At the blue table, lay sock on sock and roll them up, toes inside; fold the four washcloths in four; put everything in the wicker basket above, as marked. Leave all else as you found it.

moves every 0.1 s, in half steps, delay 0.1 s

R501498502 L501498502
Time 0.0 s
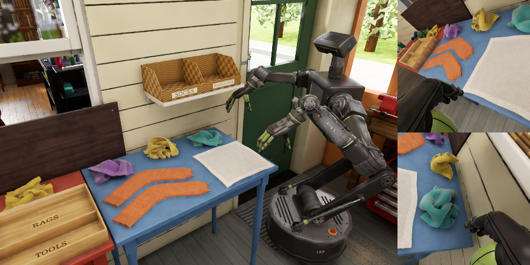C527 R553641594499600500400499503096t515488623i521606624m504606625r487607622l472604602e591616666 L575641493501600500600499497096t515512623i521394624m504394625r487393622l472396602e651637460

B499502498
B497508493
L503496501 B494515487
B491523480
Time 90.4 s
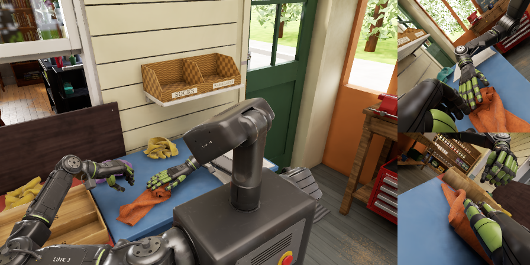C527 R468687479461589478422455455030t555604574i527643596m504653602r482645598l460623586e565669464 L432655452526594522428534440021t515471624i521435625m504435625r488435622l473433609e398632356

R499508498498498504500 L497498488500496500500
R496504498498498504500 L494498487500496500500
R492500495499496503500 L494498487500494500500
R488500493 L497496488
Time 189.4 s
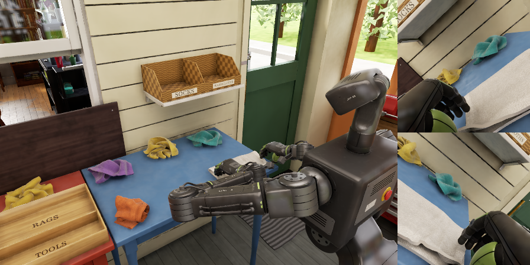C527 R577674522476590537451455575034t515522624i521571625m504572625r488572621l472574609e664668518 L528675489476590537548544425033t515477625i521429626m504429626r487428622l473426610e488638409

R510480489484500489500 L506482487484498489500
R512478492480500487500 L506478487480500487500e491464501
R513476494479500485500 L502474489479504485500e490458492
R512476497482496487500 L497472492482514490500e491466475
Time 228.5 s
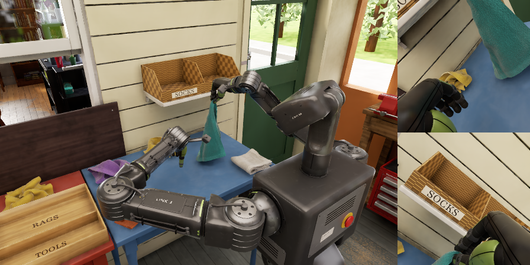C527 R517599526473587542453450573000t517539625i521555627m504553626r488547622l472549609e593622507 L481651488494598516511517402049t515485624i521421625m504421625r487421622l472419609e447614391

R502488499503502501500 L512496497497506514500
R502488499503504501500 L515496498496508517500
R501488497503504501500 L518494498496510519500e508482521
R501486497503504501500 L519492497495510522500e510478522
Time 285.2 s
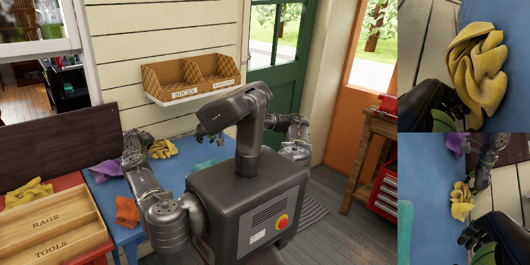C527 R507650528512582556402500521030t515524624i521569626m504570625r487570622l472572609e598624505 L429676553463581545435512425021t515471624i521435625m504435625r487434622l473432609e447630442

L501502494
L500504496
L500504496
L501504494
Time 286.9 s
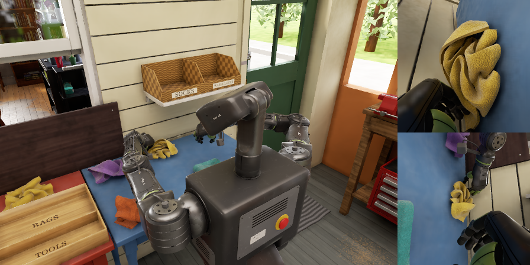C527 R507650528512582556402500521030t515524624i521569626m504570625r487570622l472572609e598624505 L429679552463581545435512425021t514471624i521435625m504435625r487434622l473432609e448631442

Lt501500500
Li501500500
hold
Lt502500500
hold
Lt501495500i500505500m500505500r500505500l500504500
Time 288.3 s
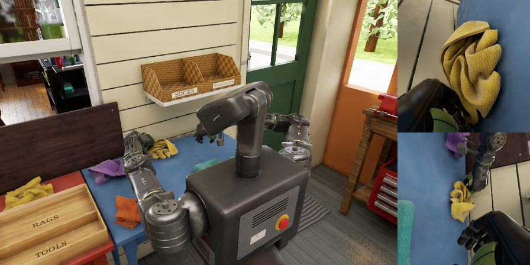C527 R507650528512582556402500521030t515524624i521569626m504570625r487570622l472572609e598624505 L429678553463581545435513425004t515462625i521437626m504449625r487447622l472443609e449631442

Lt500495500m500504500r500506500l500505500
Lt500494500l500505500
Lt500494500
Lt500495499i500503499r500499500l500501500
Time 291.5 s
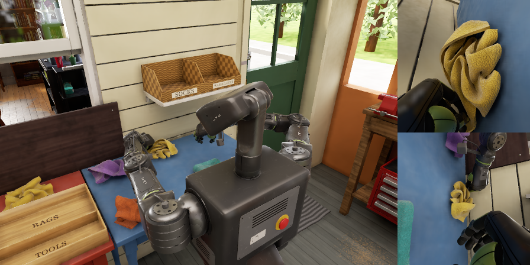C527 R507650528512582556402500521030t515524624i521569626m504570625r487570622l472572609e598624505 L429678552463581545436513424000t515445621i521440626m504458623r487454622l472451609e447631442

L498482489497498499500
L500470486497496499500
L501466483498494497500
L502472480500494496500
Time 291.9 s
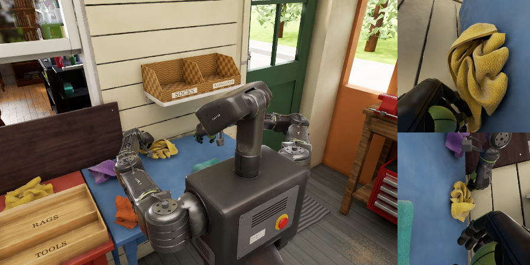C527 R507650528512582556402500521030t515524624i521569626m504570625r487570622l472572609e598624505 L429674550463583542438512422000t515445621i521440626m504458623r487454622l472451609e440629438

L505474478500492496500
L505478475500492496500
L505482478t502493496i499512496m501497500r500496500l500496500
L504488483501498497500t501501499i500508498m500495501
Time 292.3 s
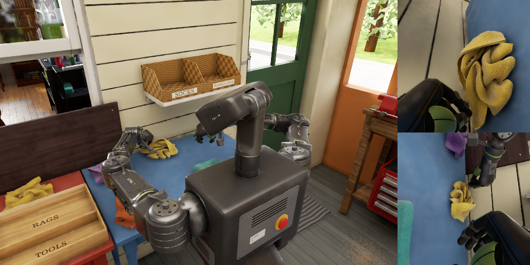C527 R507650528512582556402500521030t515524624i521569626m504570625r487570622l472572609e598624505 L430670546463584540442513419000t515445621i521440626m504458623r487453622l472451609e433626434

L501494490501498497500t500507500i500504499m500494501
Lt499507501i500503499m500494502
hold
Lt498504501
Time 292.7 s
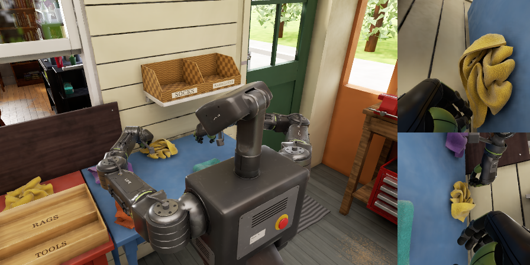C527 R507650528512582556402500521030t515524624i521569626m504570625r487570622l472572609e598624505 L430669545464584540443514419000t516451621i522441626m505455622r487450622l472447609e430625432

Lt498504501
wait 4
L501498497m499496502
Le505518504
L501498497e508532505
Lt499503501e510538505
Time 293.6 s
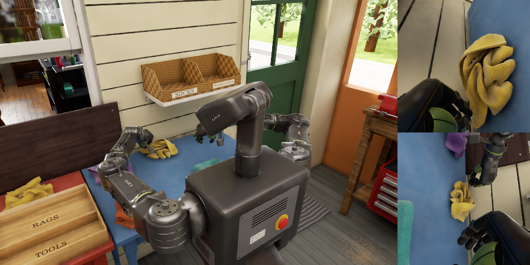C527 R507650528512582556402500521030t515524624i521569626m504570625r487570622l472572609e598624505 L430669545464584540443514419000t516451621i522441626m504455623r487450622l472447609e431627432

L501498497500500500500m500496502e515538505
Li499502500e518538505
L501500497e518534505
Le520532506
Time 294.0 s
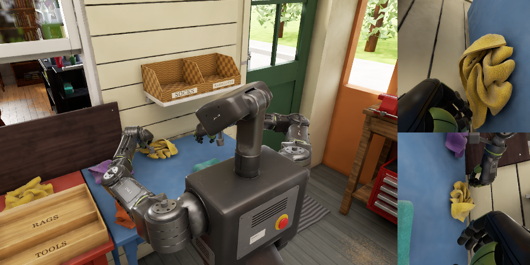C527 R507650528512582556402500521030t515524624i521569626m504570625r487570622l472572609e598624505 L430669545464584540443514419000t516451621i522441626m504454623r487450622l472447609e433635432

L502498496i500502499e521530508
Le523528507
L501498497500500500500e530526509
L501498497e532524513
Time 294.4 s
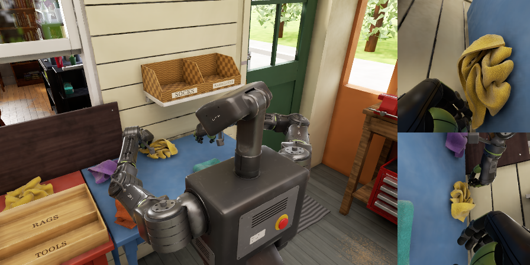C527 R507650528512582556402500521030t515524624i521569626m504570625r487570622l472572609e598624505 L430669545464584540443514419000t516452621i522442626m504454623r487450622l472447609e439643434

L502500496e534524512
Le534520512
L501498497e533514515
L501498497498500501500e535510511
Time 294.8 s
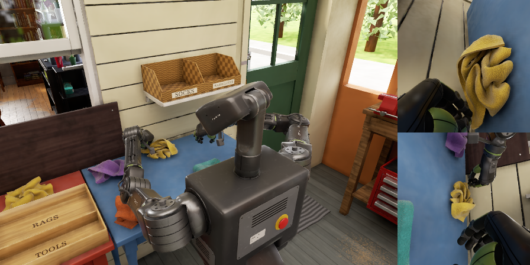C527 R507650528512582556402500521030t515524624i521569626m504570625r487570622l472572609e598624505 L430669545464584540444514419000t516452621i522442626m504454623r487450622l472447609e446648436

L501498497i500502500e537506514
Le537504514
L501498497e537502514
Le537498514
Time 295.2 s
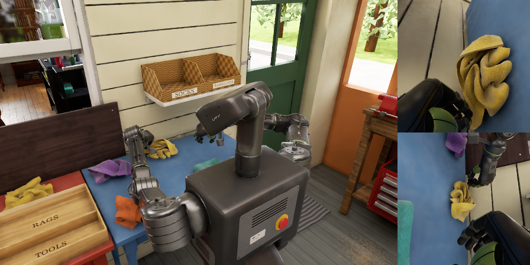C527 R507650528512582556402500521030t515524624i521569626m504570625r487570622l472572609e598624505 L430669545463584539444513418000t516452621i522442626m504454623r487450622l472447609e452649438

L503498498e537496514
L503498498500502500500i499503499e535492513
Le532488513
L497496499t499508501i499499499m499492502r500495500l499496500
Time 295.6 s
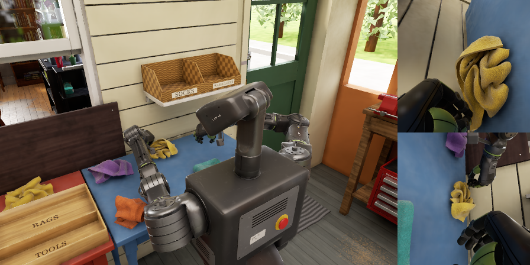C527 R507650528512582556402500521030t515524624i521569626m504570625r487570622l472572609e598624505 L430669545464584540443514419000t516452621i522442626m504454623r487450622l472447609e460649441

L497496502501502502500t498518502i500492500m499483503r500487501l499492501
L492498505499506503500t498525502i500490500m499480502r500483501l500485500
L489500509498508504500t499519501i500490500m500488500r501490499
L489502512499508506500m500491500r500492499l500489499e466464503
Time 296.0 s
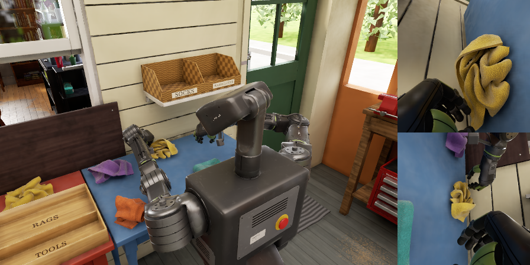C527 R507650528512582556402500521030t515524624i521569626m504570625r487570622l472572609e598624505 L429670547463584540440512421026t514475623i521433626m503434625r488434622l472433609e459644443

L489504509499510503500l501494500
L492506505501508502500t500501500
L495506503t500500501
L497512502500502500500m501500500
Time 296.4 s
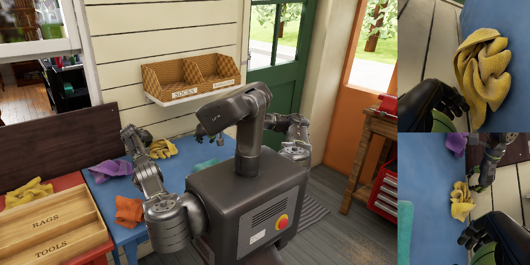C527 R507650528512582556402500521030t515524624i521569626m504570625r487570622l472572609e598624505 L427671549464583542436510424034t514478623i521430626m503429625r487430621l473427609e455638443

L497514502500504500500t501499501
L500514500500504500500
L502516496
L504512495t500499500
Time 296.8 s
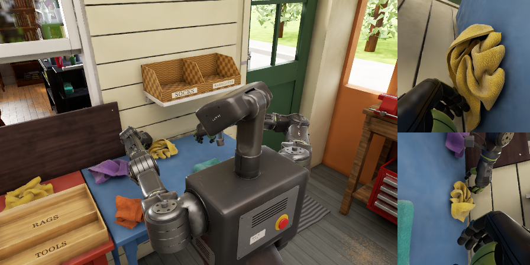C527 R507650528512582556402500521030t515524624i521569626m504570625r487570622l472572609e598624505 L427675550465583542434510426033t515477625i521430626m504429626r487430621l473427609e452631444

L501508494
L501502494
hold
hold
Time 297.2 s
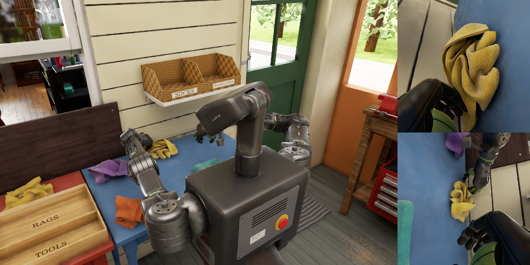C527 R507650528512582556402500521030t515524624i521569626m504570625r487570622l472572609e598624505 L427677550465583542434510426032t515477624i521430626m504429626r487430621l473427609e452631444

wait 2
L501498494500502500500
L501500494
L501502494
L501504494
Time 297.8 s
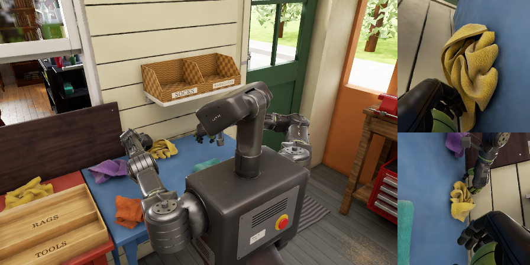C527 R507650528512582556402500521030t515524624i521569626m504570625r487570622l472572609e598624505 L427677550465583543433510426032t515477624i521430625m504429626r487430621l473427609e451630444

L501504494
L501506494
L501506494
hold
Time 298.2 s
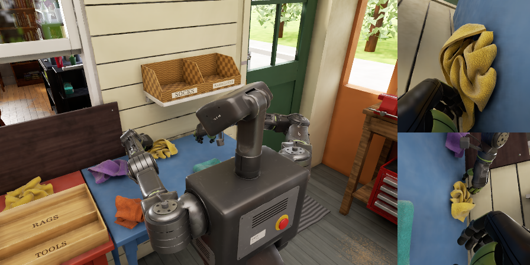C527 R507650527512582556402500521030t515524624i521569626m504570625r487570622l472572609e598624505 L427678550465583543433510426032t514477624i521430625m504429626r487430621l473427609e451629444

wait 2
Lt501495500i500505500m500505500r500504500l499504500
Lr500505500
Lt501495500i500506500m500505500r500505500l500505500
Lt501495500i500506500m500506500r500505500l500505500
